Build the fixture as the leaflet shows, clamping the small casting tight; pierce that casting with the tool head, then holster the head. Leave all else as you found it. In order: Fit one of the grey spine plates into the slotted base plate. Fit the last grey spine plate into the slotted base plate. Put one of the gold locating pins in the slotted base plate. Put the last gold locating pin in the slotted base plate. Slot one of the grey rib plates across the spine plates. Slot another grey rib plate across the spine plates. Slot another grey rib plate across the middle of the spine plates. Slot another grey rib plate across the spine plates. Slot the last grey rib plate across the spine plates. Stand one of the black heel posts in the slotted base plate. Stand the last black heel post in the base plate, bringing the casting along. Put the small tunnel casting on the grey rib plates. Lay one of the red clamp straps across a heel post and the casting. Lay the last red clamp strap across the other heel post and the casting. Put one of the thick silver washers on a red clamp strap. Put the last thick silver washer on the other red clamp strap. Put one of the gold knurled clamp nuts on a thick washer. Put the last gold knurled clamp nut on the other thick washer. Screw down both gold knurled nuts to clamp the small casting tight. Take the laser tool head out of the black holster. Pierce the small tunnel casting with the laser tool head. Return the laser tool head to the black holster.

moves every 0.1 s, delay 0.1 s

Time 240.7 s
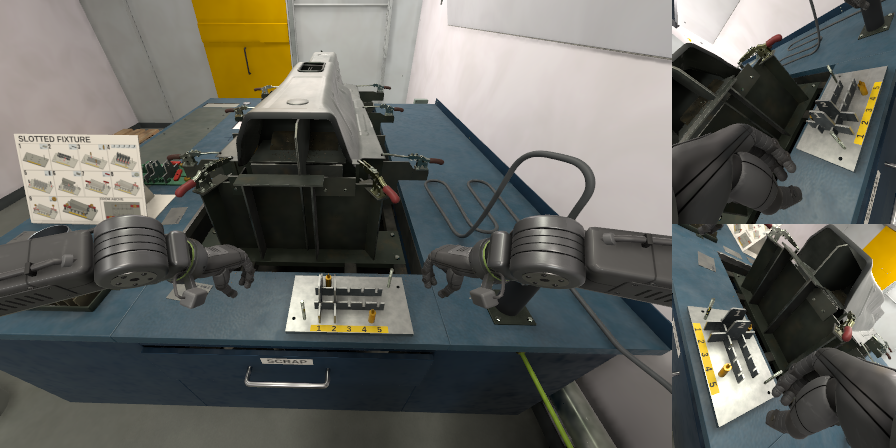C540 R547598323500600500451500587013t513527605i520553606m505552605r492534555l482533550e623543264 L455598324500600500450500414013t512473605i520448605m505447606r492466556l482467550e377551267 E500540

B499509499
B499515499
R498499499500500499500 B498520499
B497524499
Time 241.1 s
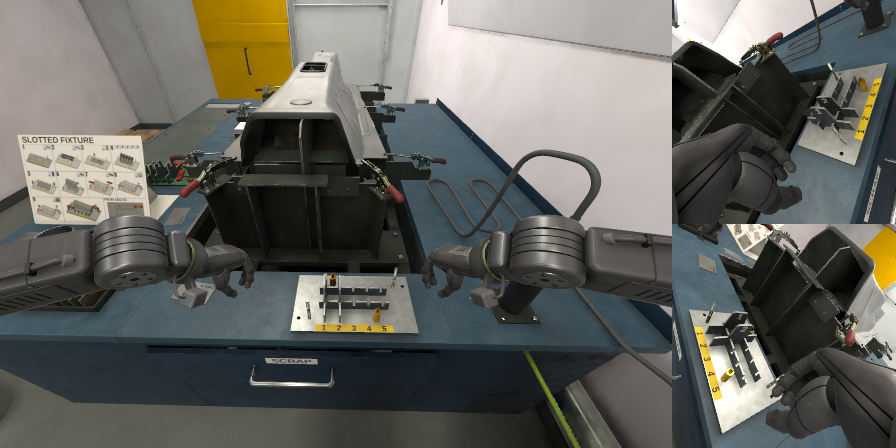C540 R547598323500600500451500587013t513527605i520553606m505552605r492534555l482533550e622542264 L455598324500600500450500414013t512473605i520448605m505447606r492466556l482467550e377551267 E500540

B496528499
B496533499
R499499499 B496538498
B495542498
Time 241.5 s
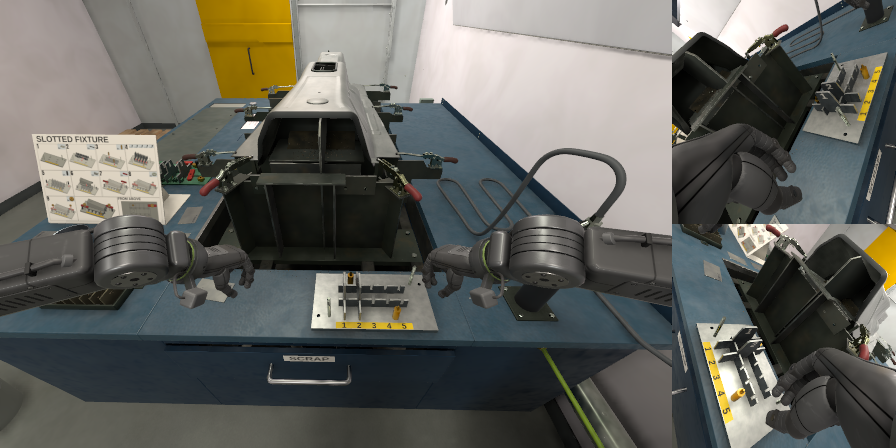C540 R547598323500600500451500587013t513527605i520553606m505552605r492534555l482533550e622542264 L455598324500600500450500414013t512473605i520448605m505447606r492466556l482467550e377551267 E500540

B494546498
B494550498
B494554497
B494557497
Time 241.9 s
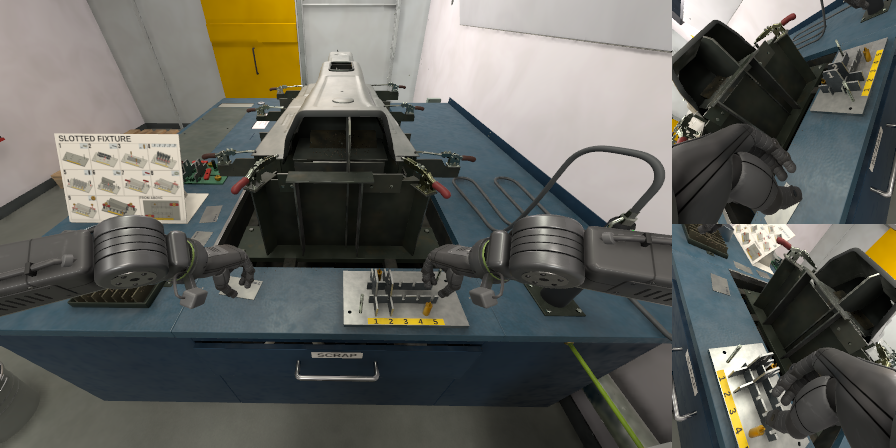C540 R547598323500600500451500587013t513527605i520553606m505552605r492534555l482533550e622542264 L455598324500600500449500414013t512473605i520448605m505447606r492466556l482467550e377551267 E500540

B493560497
B493563497
B492566497
B492568497
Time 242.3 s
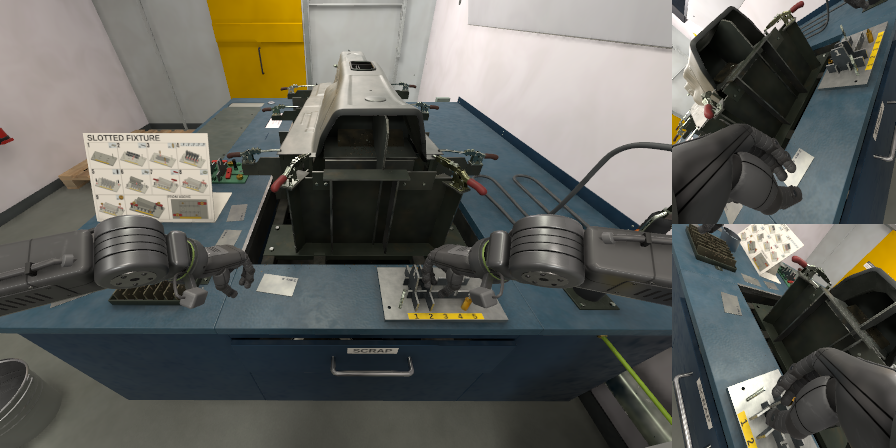C540 R547598323500600500451500587013t513527605i520553606m505552605r492534555l482533550e622542264 L455598324500600500449500414013t512473605i520448605m505447606r492466556l482467550e377551267 E500540

B492570497
B492572497
B492573497
B491574496
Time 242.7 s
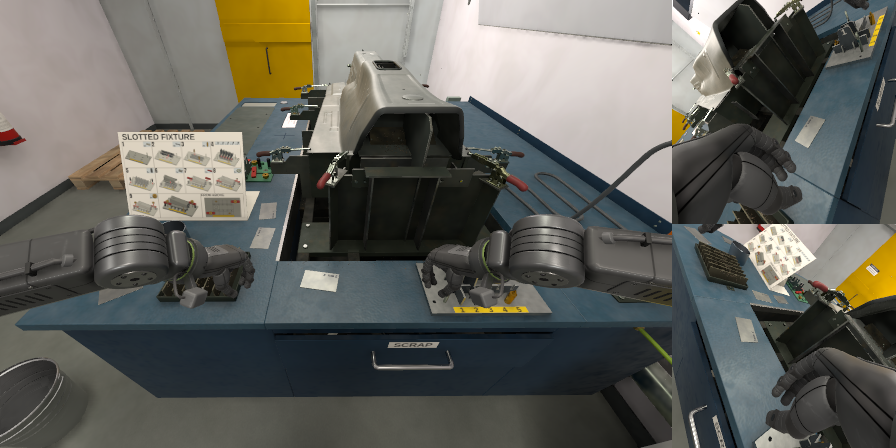C540 R548598323500600500451500587013t513527605i520553606m505552605r492534555l482533550e623542264 L455598324500600500450500414013t512473605i520448605m505447606r492466556l482467550e377551267 E500540

B491575496
B491575497
B492575497
B492575496
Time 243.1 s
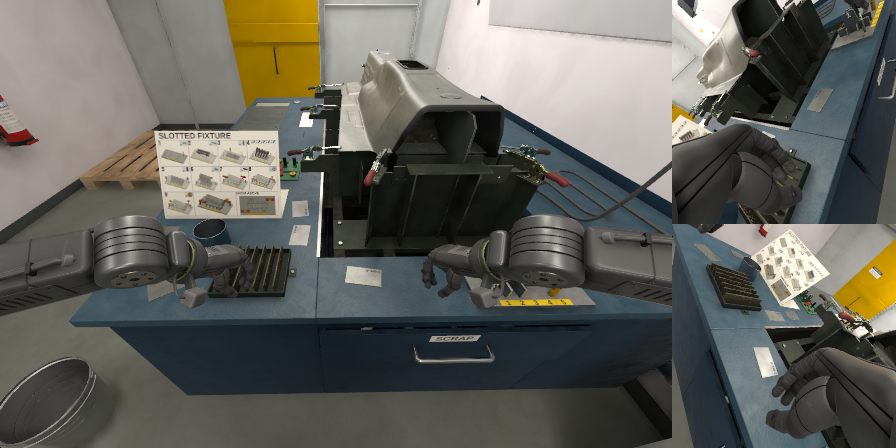C540 R548598323500600500451500587013t513527605i520553606m505552605r492534555l482533550e623542264 L455598324500600500450500414013t512473605i520448605m505447606r492466556l482467550e377551267 E500540

B492574496
B491573497
B491572497
B492570497
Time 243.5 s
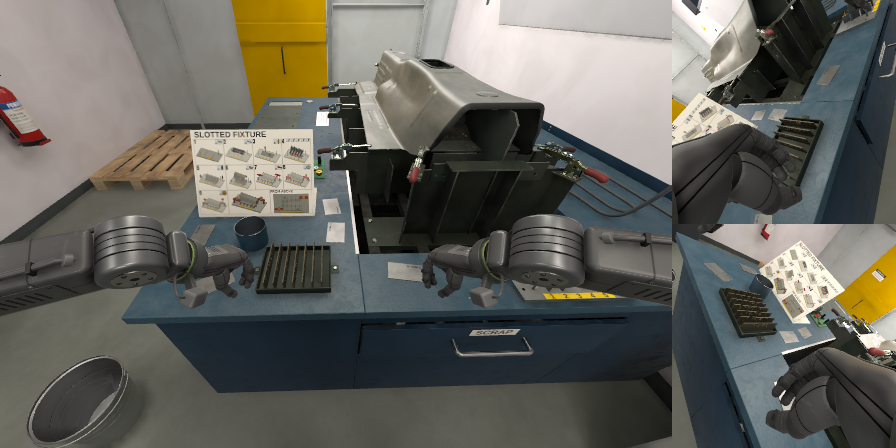C540 R548598323500600500451500587013t513527605i520553606m505552605r492534555l482533550e623542264 L455598324500600500449500414013t512473605i520448605m505447606r492466556l482467550e377551267 E500540

B492568497
B492566497
B493564497
B493561497
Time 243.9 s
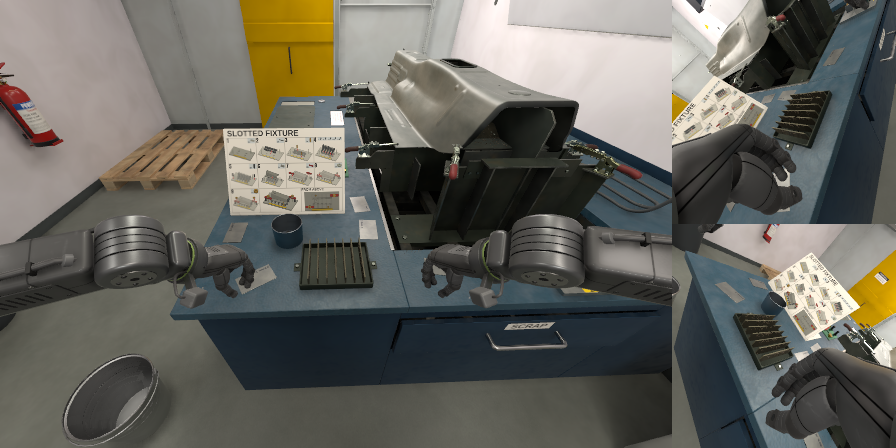C540 R548598323500600500451500587013t513527605i520553606m505552605r492534555l482533550e623542264 L455598324500600500449500414013t512473605i520448605m505447606r492466556l482467550e378551267 E500540

B493558497
B494555497
B494551498
B495547498
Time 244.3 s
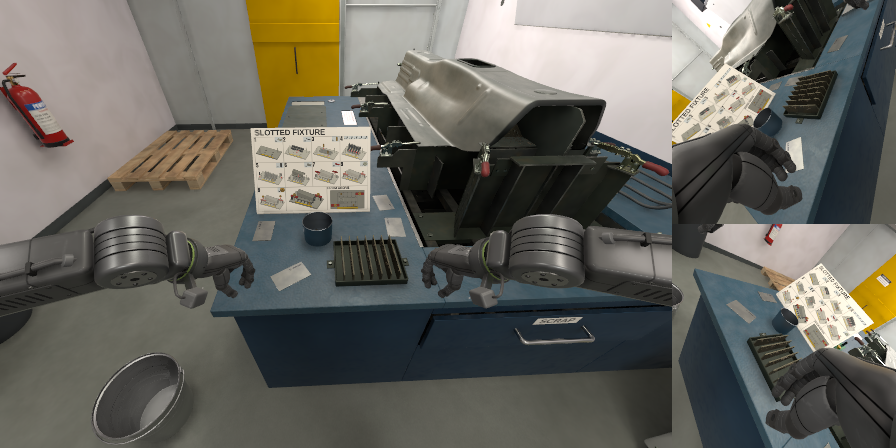C540 R548598323500600500451500587013t513527605i520553606m505552605r492534555l482533550e623542264 L455599324500600500449500414013t512473605i520448605m505447606r492466556l482467550e378551267 E500540

B495543498
B495539498
B496534498
B497529499
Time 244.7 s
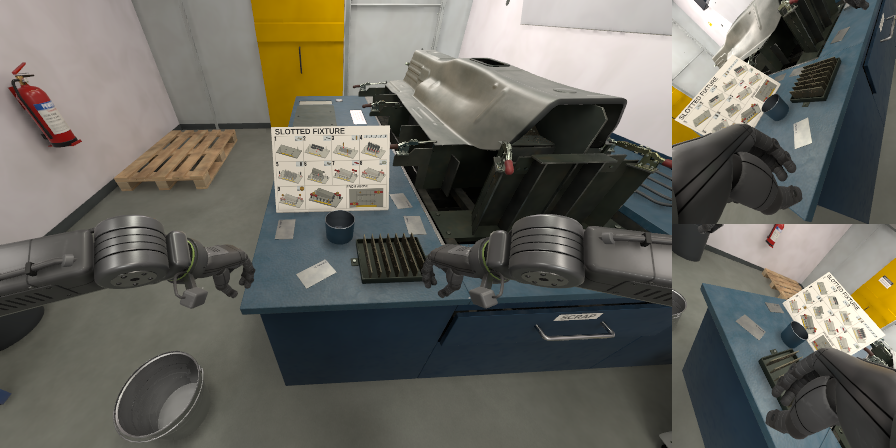C540 R548598323501600500451500587013t513527605i520553606m505552605r492534555l482533550e623542264 L455598324500600500449500414013t512473605i520448605m505447606r492466556l482467550e378551267 E500540

B497525499
B497521499
B498516499
B499510500
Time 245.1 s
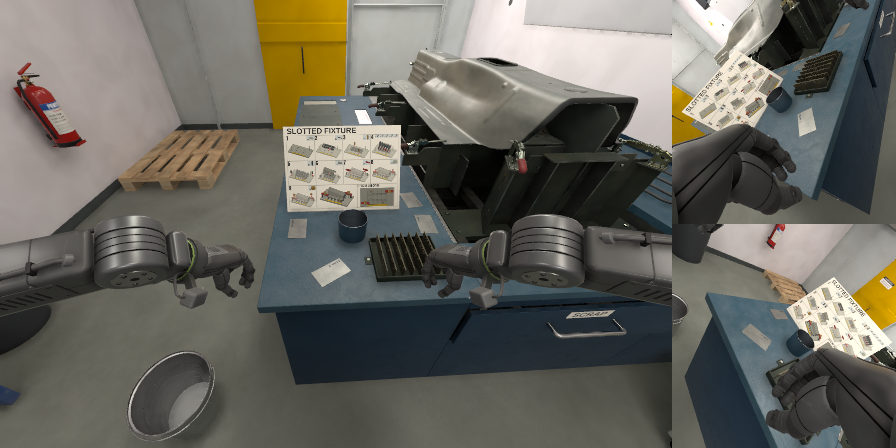C540 R548598323501600500451500587013t513527605i520553606m505552605r492534555l482533550e623542264 L455599324500600500449500414013t512473605i520448605m505447606r492466556l482467550e378551267 E500540

B500505500
B500503500
B499505499
L500499499 B499509499
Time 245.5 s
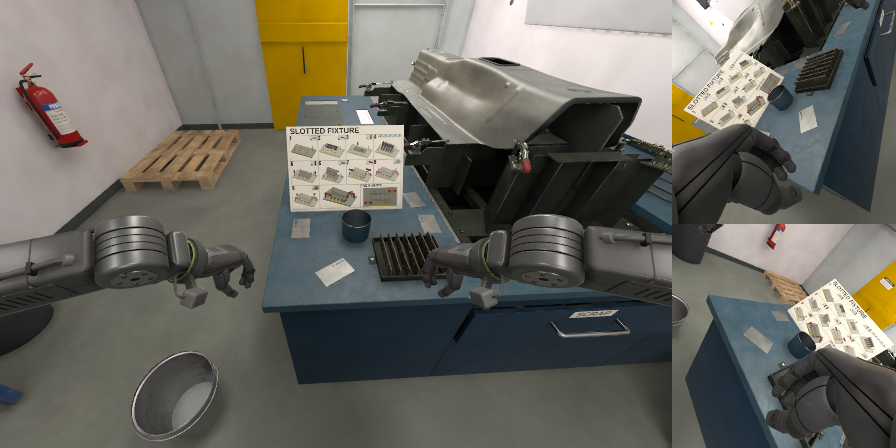C540 R547599323500600500451500587013t513527605i520553606m505552605r492534555l482533550e622542264 L455598324500600500449500414013t512473605i520448605m505447606r492466556l482467550e377551267 E500540

B498514499
B498520499
B497525499
R498499499 B496529499
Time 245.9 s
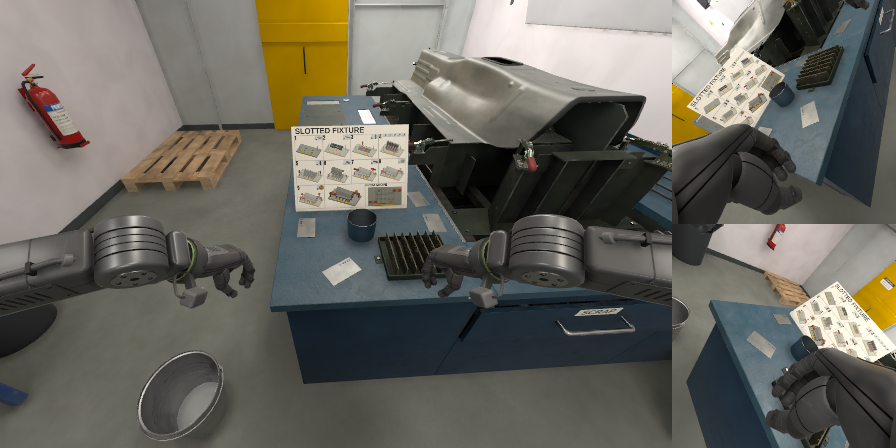C540 R547598323500600500451500587013t513527605i520553606m505552605r492534555l482533550e622542264 L455598324500600500450500414013t512473605i520448605m505447606r492466556l482467550e377551267 E500540

B496534498
B496538498
B495542498
B494547498
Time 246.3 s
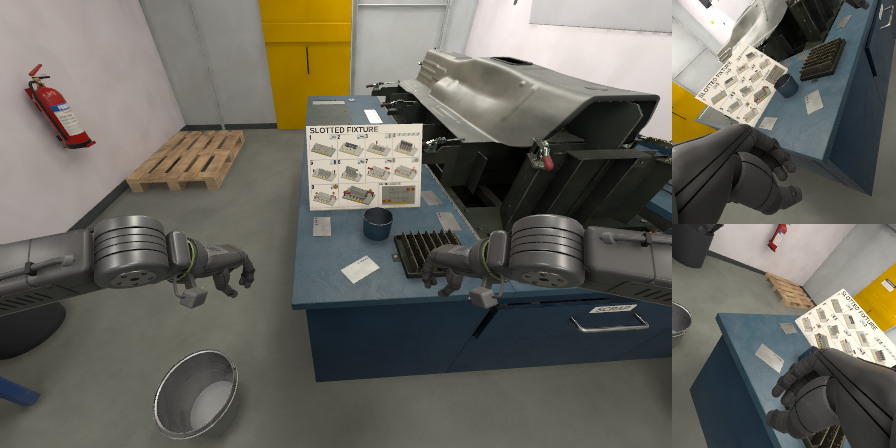C540 R547598323500600500451500587013t513527605i520553606m505552605r492534555l482533550e622542264 L455598324500600500450500414013t512473605i520448605m505447606r492466556l482467550e377551267 E500540

B494551497
B494554497
B493558497
B493561497
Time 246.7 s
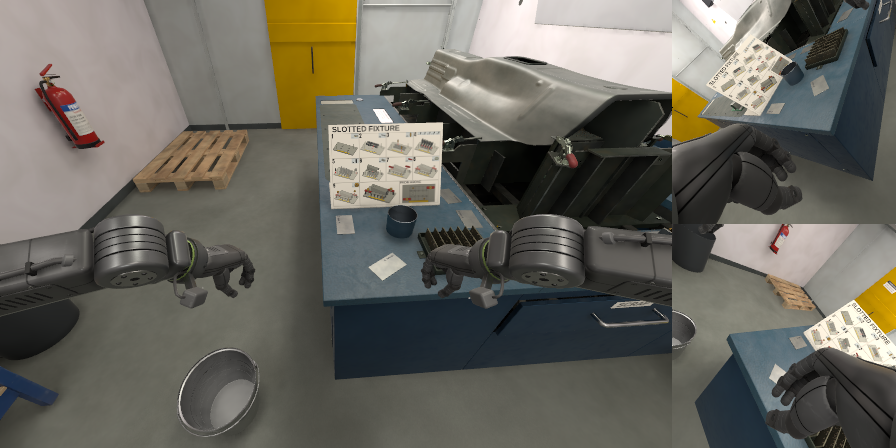C540 R547598323500600500451500587013t513527605i520553606m505552605r492534555l482533550e622542264 L455598324500600500450500414013t512473605i520448605m505447606r492466556l482467550e377551267 E500540

B493563496
B492566496
B492569496
B492571497
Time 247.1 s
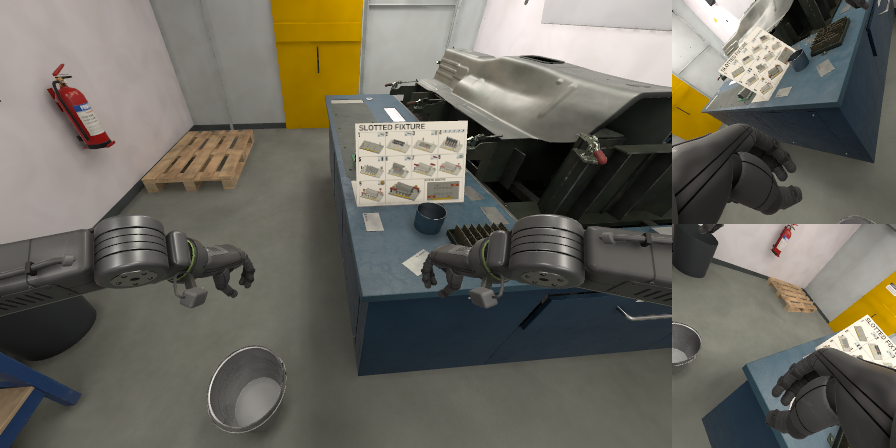C540 R547598323500600500451500587013t513527605i520553606m505552605r492534555l482533550e626542265 L455598324500600500450500414013t512473605i520448605m505447606r492466556l482467550e381551267 E500540

B491572497
B491573496
B491574496
B491574496
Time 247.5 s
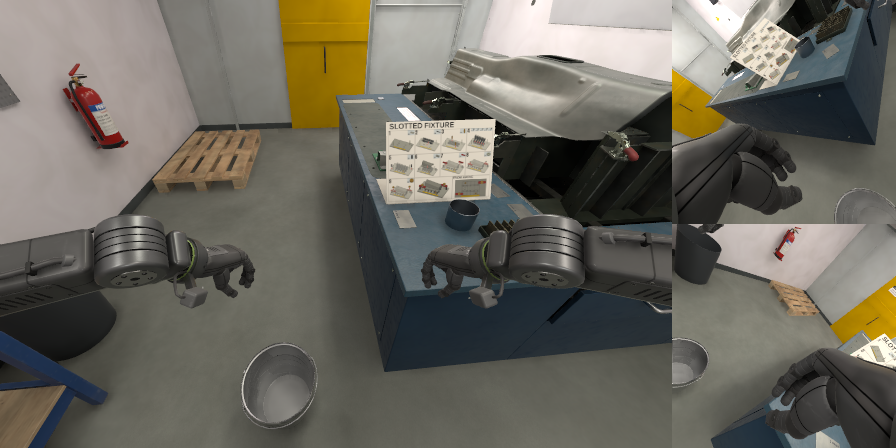C540 R547598323500600500451500587013t513527605i520553606m505552605r492534555l482533550e623542264 L455598324500600500449500414013t512473605i520448605m505447606r492466556l482467550e377551267 E500540

B491575496
B492575496
B492574496
B491573496
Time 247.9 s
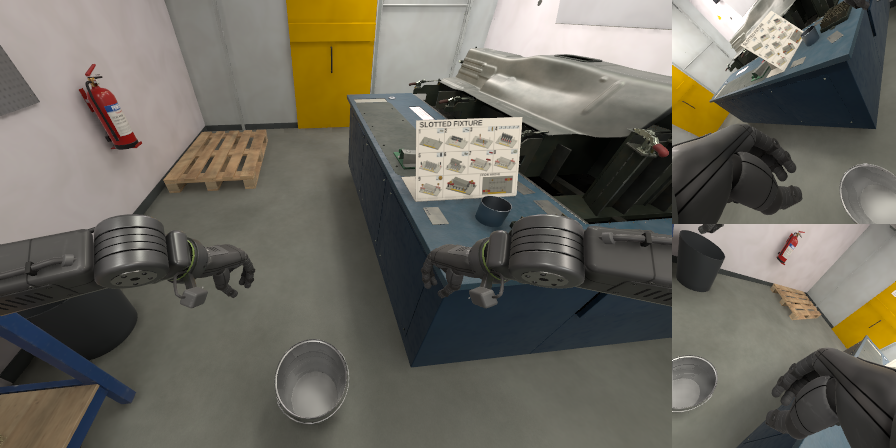C540 R548598323500600500451500587013t513527605i520553606m505552605r492534555l482533550e623542264 L455598324500600500449500414013t512473605i520448605m505447606r492466556l482467550e378551267 E500540

B491573496
B492571496
B492569496
B492567497
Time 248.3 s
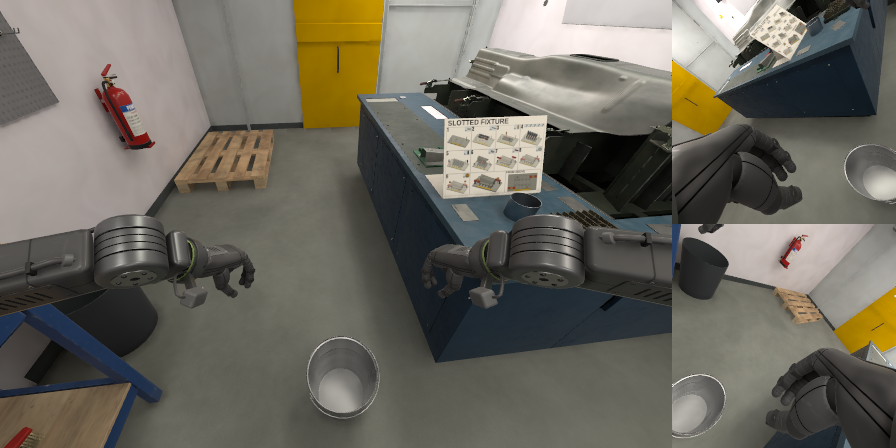C540 R548598323500600500451500587013t513527605i520553606m505552605r492534555l482533550e623542264 L455598324500600500449500414013t512473605i520448605m505447606r492466556l482467550e378551267 E500540

B492565497
B493562497
B493558497
B494555497
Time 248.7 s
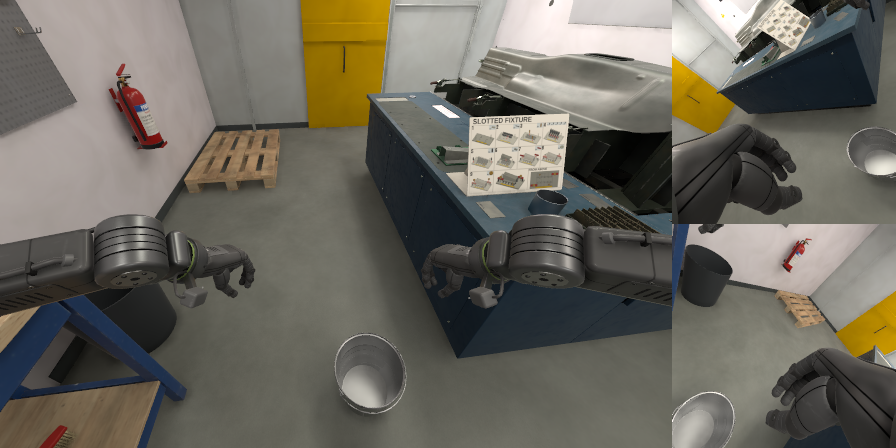C540 R548598323501600500451500587013t513527605i520553606m505552605r492534555l482533550e623542264 L455598324500600500449500414013t512473605i520448605m505447606r492466556l482467550e378551267 E500540

B494552497
B494548497
B495544498
B495540498
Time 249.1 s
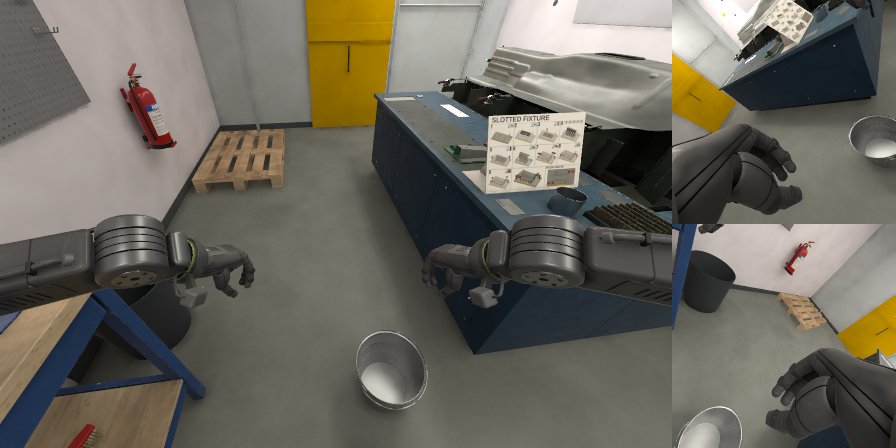C540 R548598323501600500451500587013t513527605i520553606m505552605r492534555l482533550e623542264 L455598324500600500449500414013t512473605i520448605m505447606r492466556l482467550e378551267 E500540

B496535498
B496531498
B497526499
B498521499
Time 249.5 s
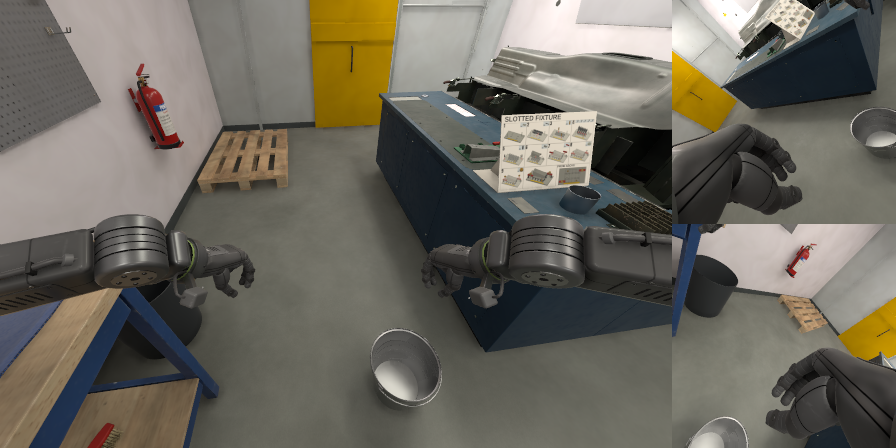C540 R548598323501600500451500587013t513527605i520553606m505552605r492534555l482533550e623542264 L455598324500600500449500414013t512473605i520448605m505447606r492466556l482467550e378551267 E500540

B498516499
B498512499
B499506500
hold
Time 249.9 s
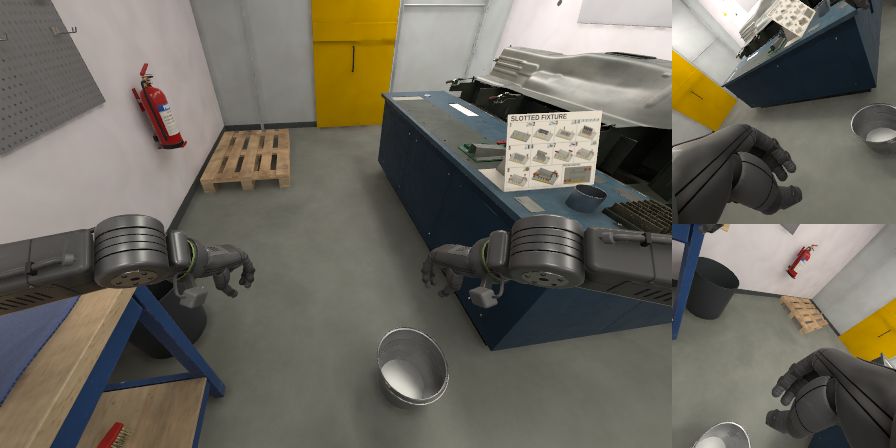C540 R548598323501600500451500587013t513527605i520553606m505552605r492534555l482533550e623542264 L455598324500600500449500414013t512473605i520448605m505447606r492466556l482467550e378551267 E500540

hold
hold
B502501499
B506504497
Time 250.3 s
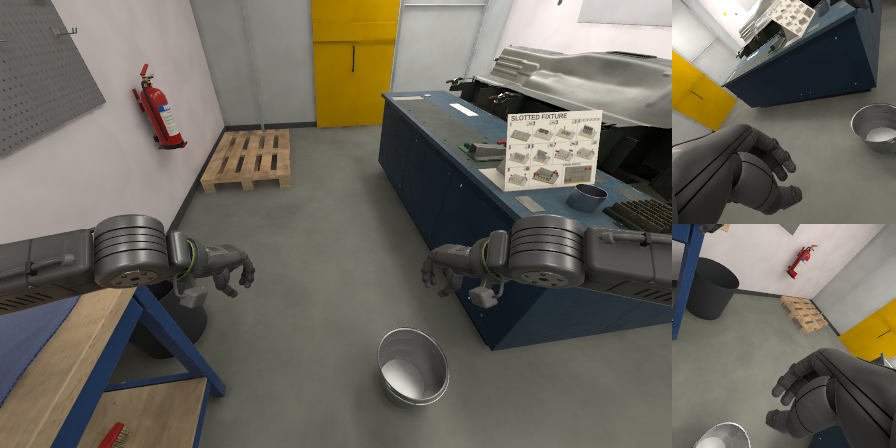C540 R547598323500600500451500587013t513527605i520553606m505552605r492534555l482533550e622542264 L455598324500600500449500414013t512473605i520448605m505447606r492466556l482467550e377551267 E500540

B511507494
B516510492
B521512489
B525515487
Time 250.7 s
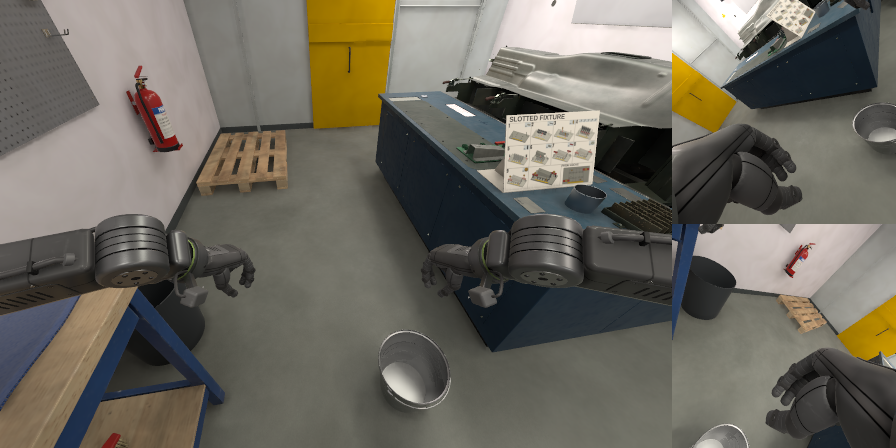C540 R547598324500600500451500587013t513527605i520553606m505552605r492534555l482533550e623542265 L455598324500600500450500414013t512473605i520448605m505447606r492466556l482467550e377551268 E500540

B530517485
B534519482
B538522480
B542524478
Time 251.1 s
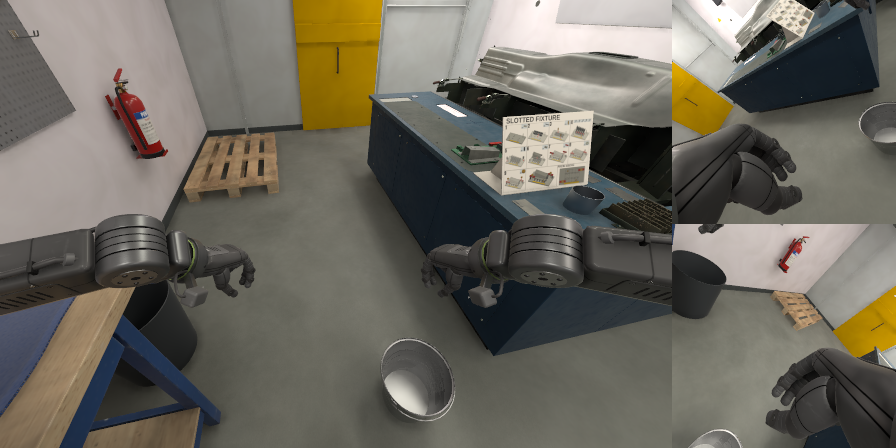C540 R547598324500600500451500587013t513527605i520553606m505552605r492534555l482533550e622542265 L455598324500600500449500414013t512473605i520448605m505447606r492466556l482467550e377551268 E500540

B546526477
B549528475
B552530473
B555531471
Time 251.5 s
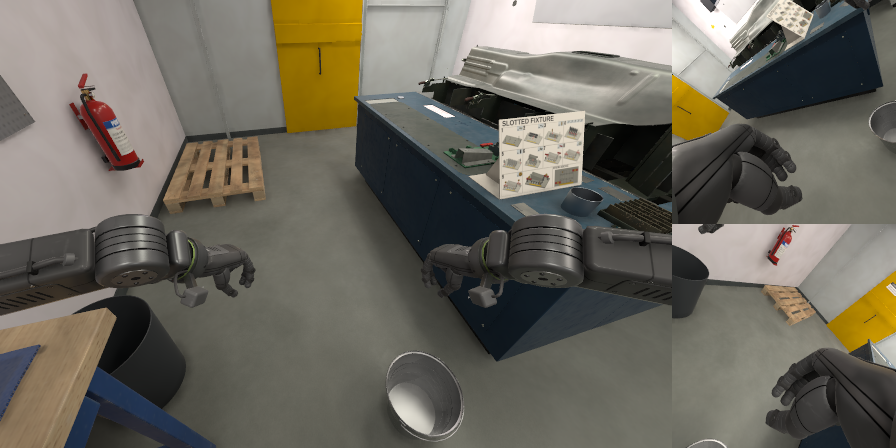C540 R547598323500600500451500587013t513527605i520553606m505552605r492534555l482533550e623542265 L455598324500600500449500414013t512473605i520448605m505447606r492466556l482467550e377551268 E500540

B558532470
B560534469
B562535469
B563535468
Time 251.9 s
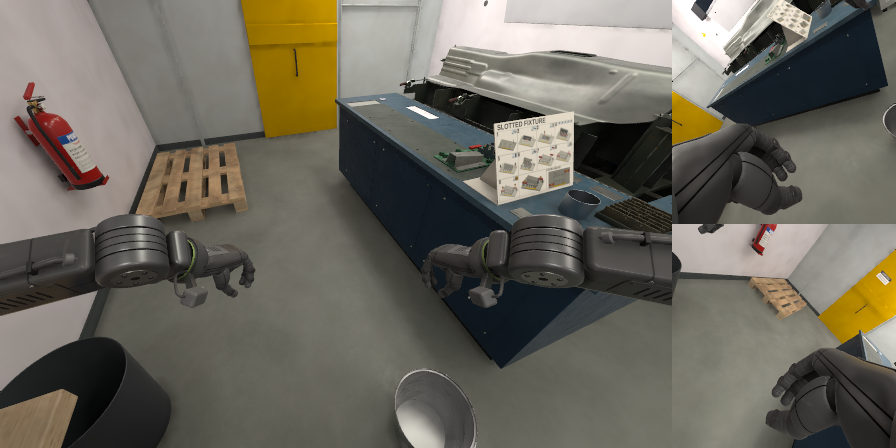C540 R548598323500600500451500587013t513527605i520553606m505552605r492534555l482533550e623542265 L455598324500600500449500414013t512473605i520448605m505447606r492466556l482467550e377551267 E500540

B564536467
B565537466
B566537466
B566536467
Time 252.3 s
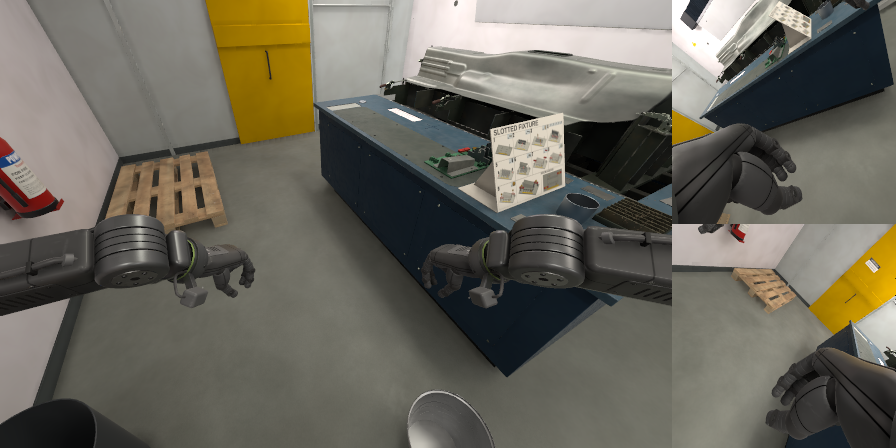C540 R548598323500600500451500587013t513527605i520553606m505552605r492534555l482533550e623542264 L455598324500600500449500414013t512473605i520448605m505447606r492466556l482467550e378551267 E500540

B565536467
B564536467
B563535467
B562534468
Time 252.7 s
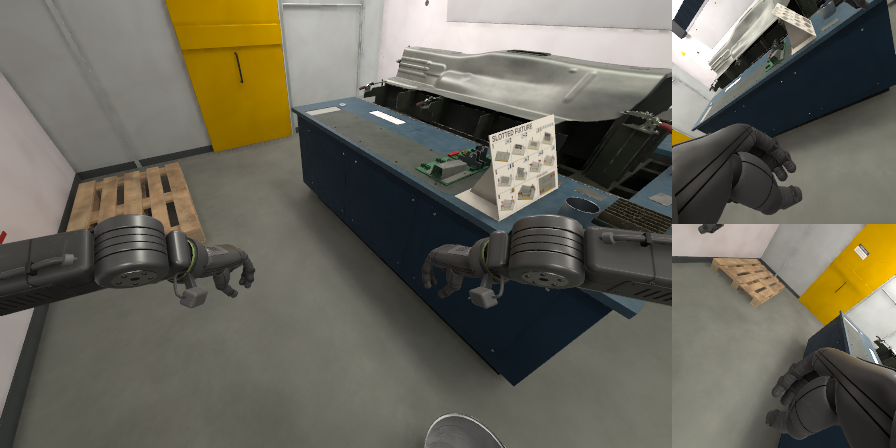C540 R548598323500600500451500587013t513527605i520553606m505552605r492534555l482533550e623542264 L455598324500600500449500414013t512473605i520448605m505447606r492466556l482467550e378551267 E500540

B560534470
B557533471
B555531472
B552529473
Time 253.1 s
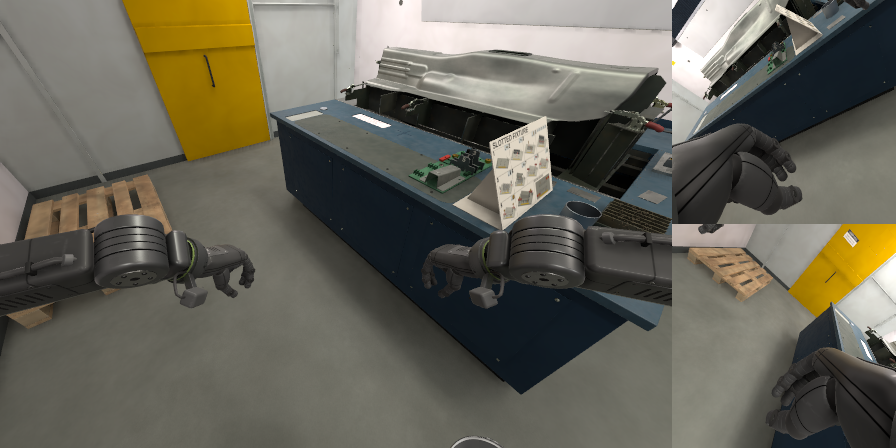C540 R548598323500600500451500587013t513527605i520553606m505552605r492534555l482533550e623542264 L455598324500600500449500414013t512473605i520448605m505447606r492466556l482467550e378551267 E500540

B549527475
B545526476
B542524478
B538522480
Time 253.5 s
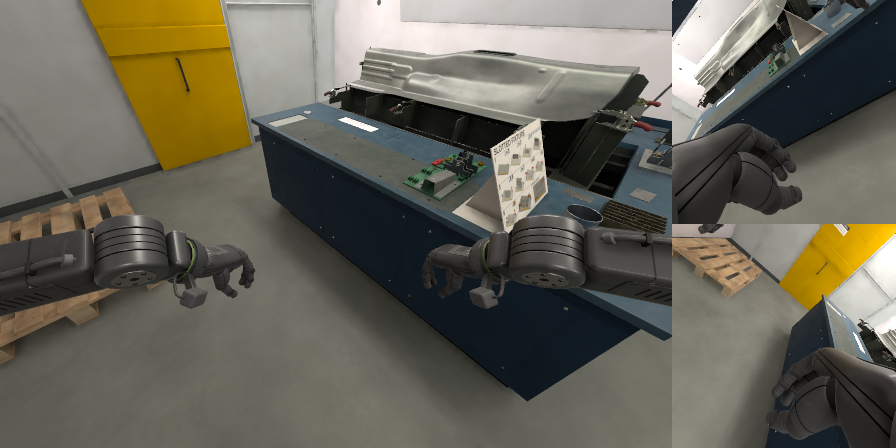C540 R548598323500600500451500587013t513527605i520553606m505552605r492534555l482533550e623542264 L455598324500600500449500414013t512473605i520448605m505447606r492466556l482467550e378551267 E500540

B534519483
B529517485
B525515487
B520512489
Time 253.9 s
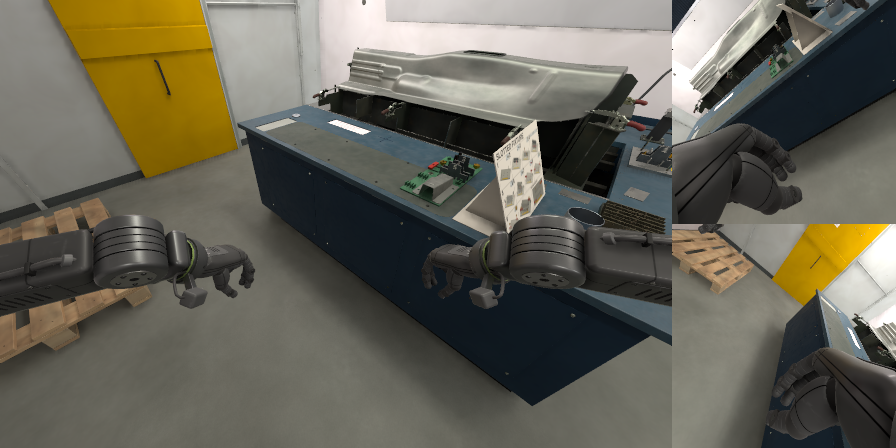C540 R548598323500600500451500587013t513527605i520553606m505552605r492534555l482533550e623542264 L455598324500600500449500414013t512473605i520448605m505447606r492466556l482467550e377551266 E500540

B516509492
B511506495
B506504497
hold
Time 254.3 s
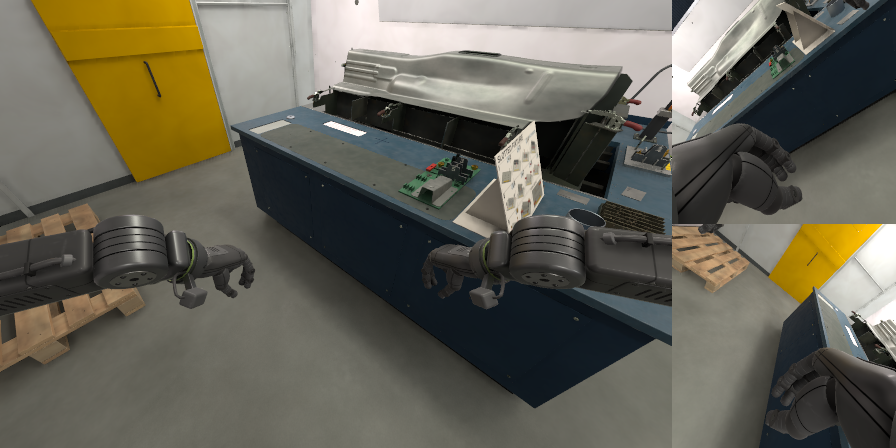C540 R548598323500600500451500587013t513527605i520553606m505552605r492534555l482533550e623542263 L455598324500600500449500414013t512473605i520448605m505447606r492466556l482467550e377551266 E500540

B504502498
B508505496
B513508493
B518511490
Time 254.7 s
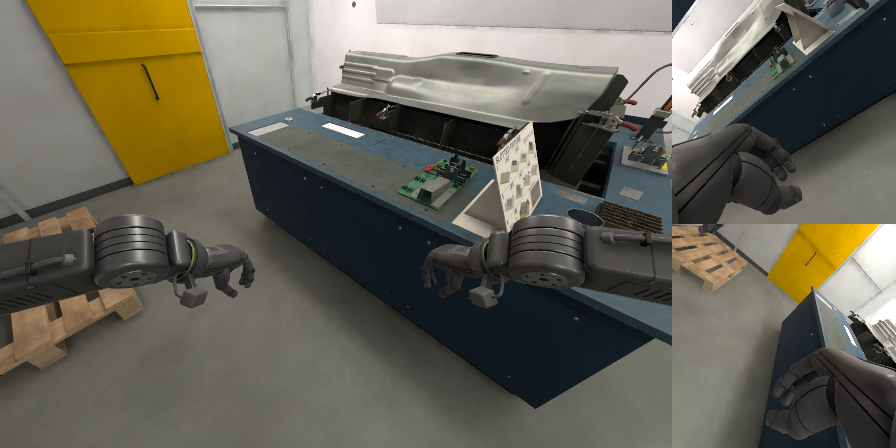C540 R547598324500600500451500587013t513527605i520553606m505552605r492534555l482533550e622542265 L455598324500600500450500414013t512473605i520448605m505447606r492466556l482467550e377551268 E500540

B523514488
B528517486
B532519483
B536521481
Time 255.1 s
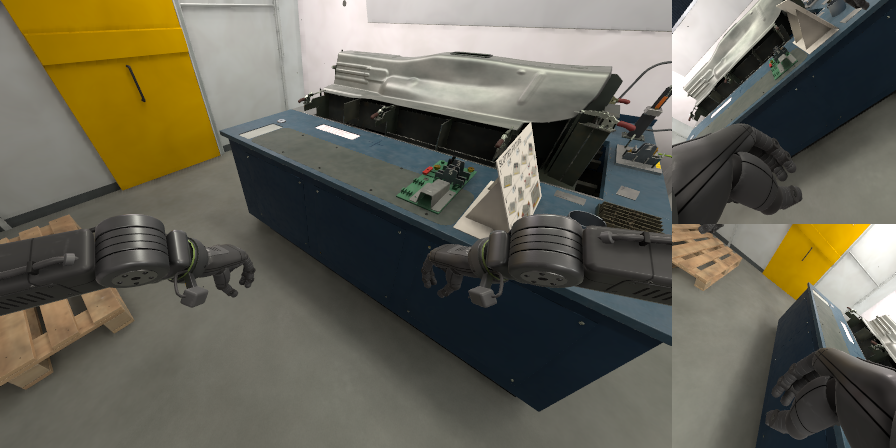C540 R547598324500600500451500587013t513527605i520553606m505552605r492534555l482533550e623542265 L455598324500600500449500414013t512473605i520448605m505447606r492466556l482467550e377551268 E500540

B539523479
B543525477
B547528476
B551530474
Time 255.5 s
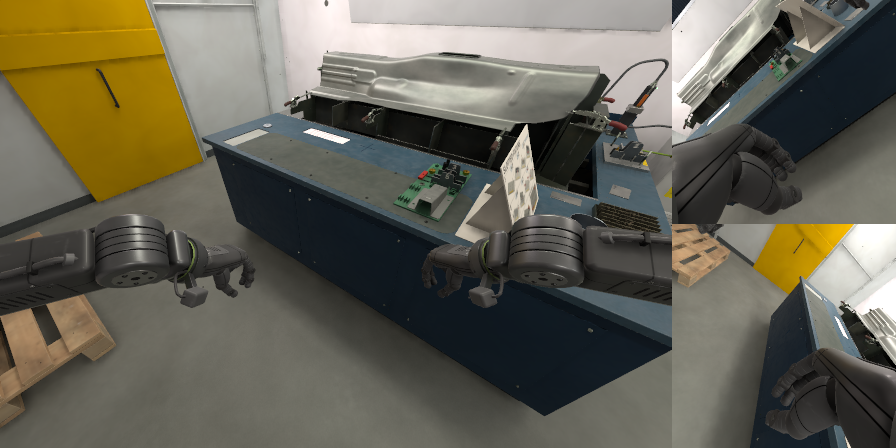C540 R547598324500600500451500587013t513527605i520553606m505552605r492534555l482533550e622542265 L455598324500600500449500414013t512473605i520448605m505447606r492466556l482467550e377551268 E500540

B554531472
B556532471
B558534470
B560535468
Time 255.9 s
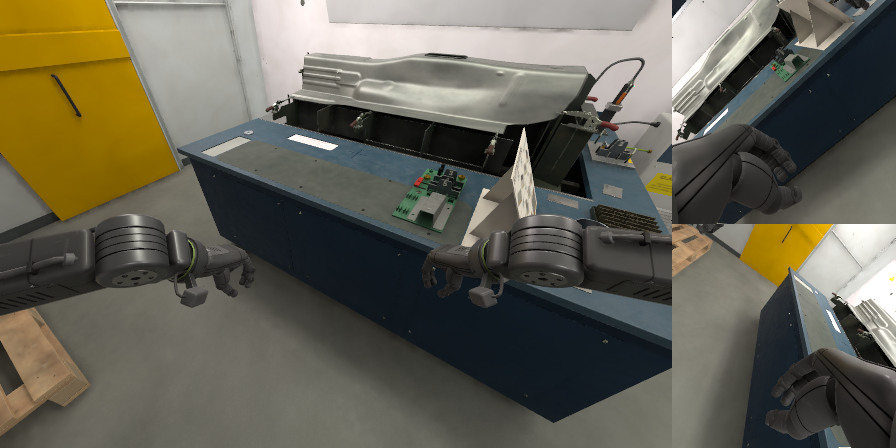C540 R547598323500600500451500587013t513527605i520553606m505552605r492534555l482533550e623542264 L455598324500600500449500414013t512473605i520448605m505447606r492466556l482467550e377551267 E500540

B562535467
B563536467
B564537467
B565538466
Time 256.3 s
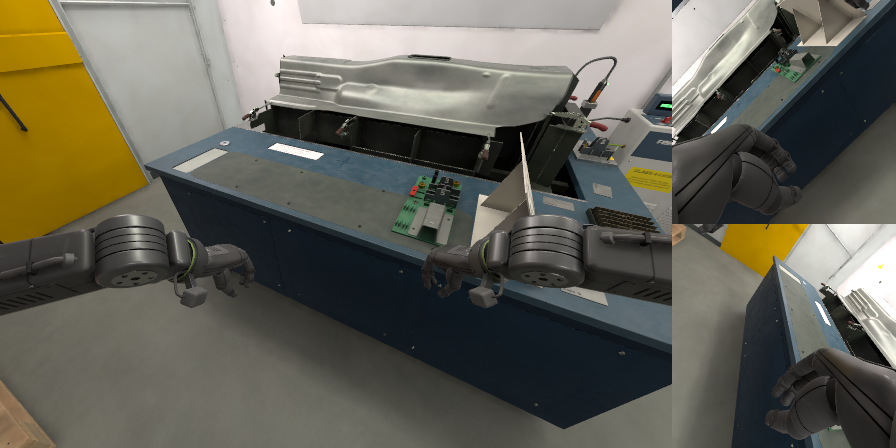C540 R548598323500600500451500587013t513527605i520553606m505552605r492534555l482533550e624542263 L455598324500600500449500414013t512473605i520448605m505447606r492466556l482467550e379551262 E500540

B565538466
B565537466
B564536467
B563536467
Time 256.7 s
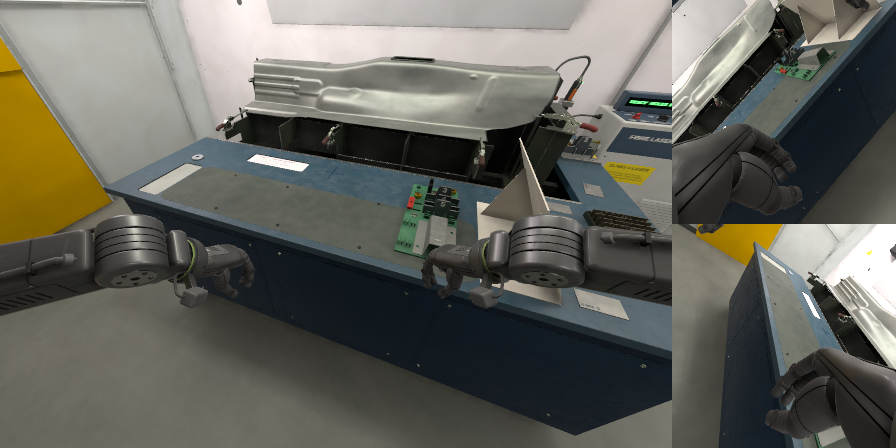C540 R548598323500600500451500587013t513527605i520553606m505552605r492534555l482533550e623542264 L455598324500600500449500414013t512473605i520448605m505447606r492466556l482467550e378551267 E500540

B562536468
B561535469
B559534470
B556533470
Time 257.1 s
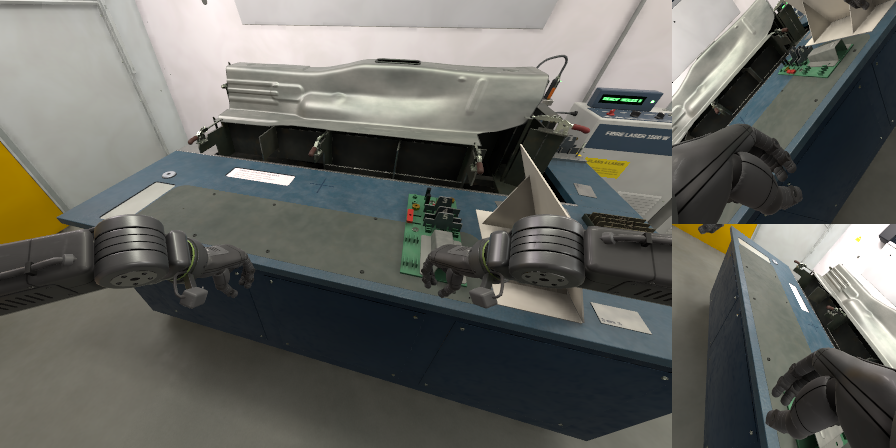C540 R548598323500600500451500587013t513527605i520553606m505552605r492534555l482533550e623542264 L455598324500600500449500414013t512473605i520448605m505447606r492466556l482467550e378551267 E500540

B553531472
B550529474
B547527475
B544526477
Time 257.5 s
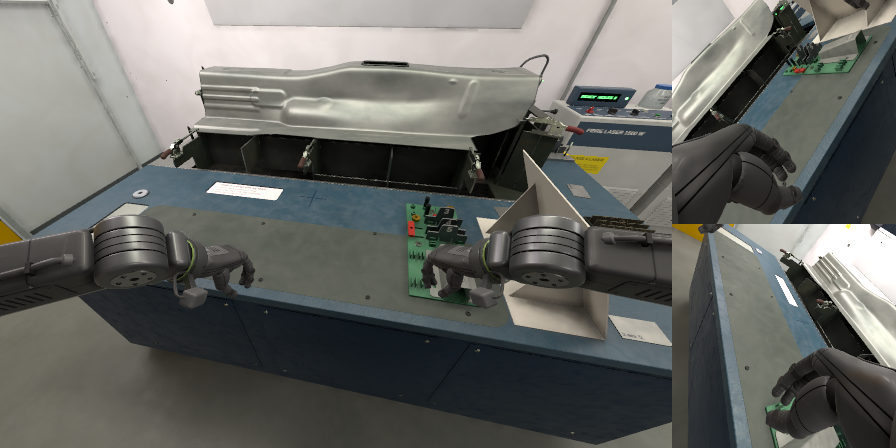C540 R548598323500600500451500587013t513527605i520553606m505552605r492534555l482533550e623542264 L455598324500600500449500414013t512473605i520448605m505447606r492466556l482467550e378551267 E500540

B540524479
B536521481
B532519483
B527517486
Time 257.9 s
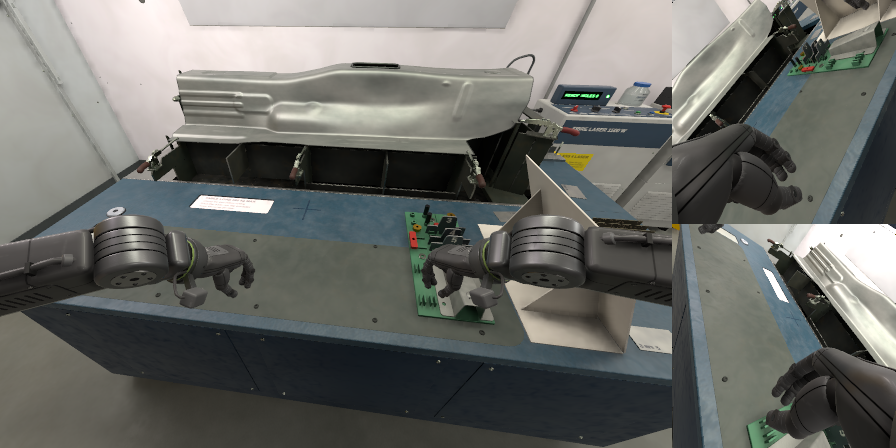C540 R548598323500600500451500587013t513527605i520553606m505552605r492534555l482533550e623542264 L455598324500600500449500414013t512473605i520448605m505447606r492466556l482467550e378551267 E500540

B523514488
B518511490
B514508493
B509505496
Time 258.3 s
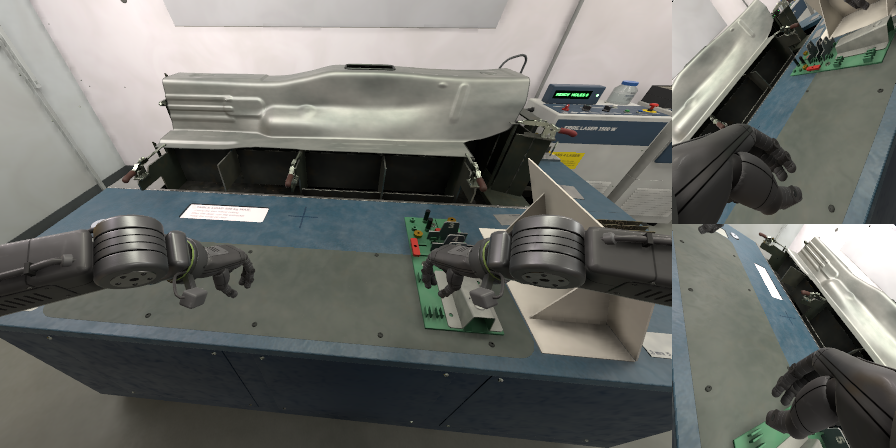C540 R548598323500600500451500587013t513527605i520553606m505552605r492534555l482533550e623542264 L455598324500600500449500414013t512473605i520448605m505447606r492466556l482467550e378551266 E500540

hold
hold
hold
hold
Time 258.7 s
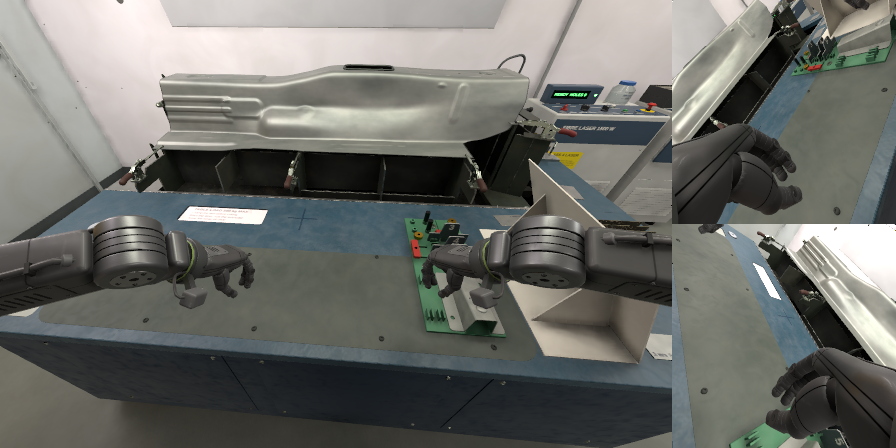C540 R547598323500600500451500587013t513527605i520553606m505552605r492534555l482533550e623542264 L455598324500600500449500414013t512473605i520448605m505447606r492466556l482467550e377551267 E500540

hold
R509502517500504500500
R519504534500508500500
R528506550500511500500
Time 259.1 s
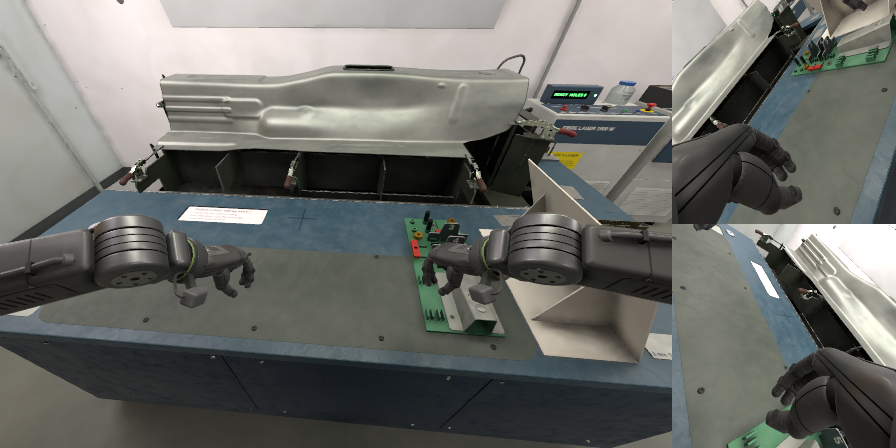C540 R550599328500600500454500589013t513527605i520553606m505552605r492534555l482533550e622542265 L455598324500600500449500414013t512473605i520448605m505447606r492466556l482467550e377551267 E500540

R531507557500513500500
R533507560501514500500e488497522
R533507560501514500500e486496524
R534507560501514499500e483496527
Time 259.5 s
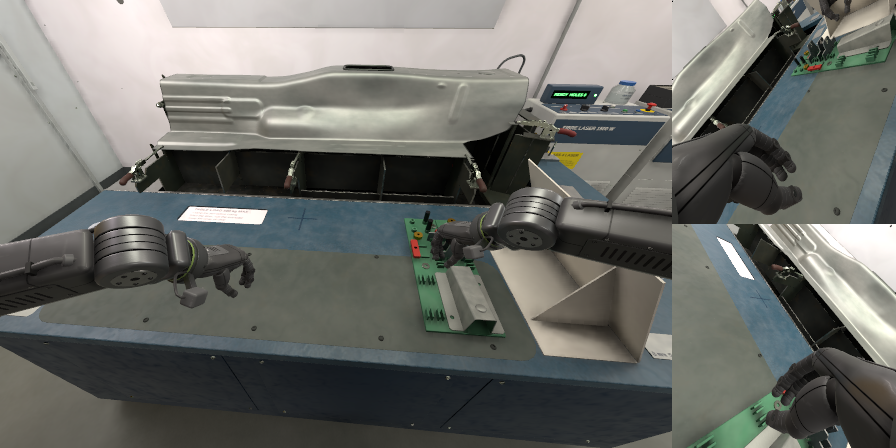C540 R561602348500600499468501595013t513527605i520553606m505552605r492534555l482533550e619542272 L455598324500600500449500414013t512473605i520448605m505447606r492466556l482467550e377551267 E500540

R534506560501514499500e480498530
R534506561502514499500e478500531
R534507561502514500500
R533507561502514500500
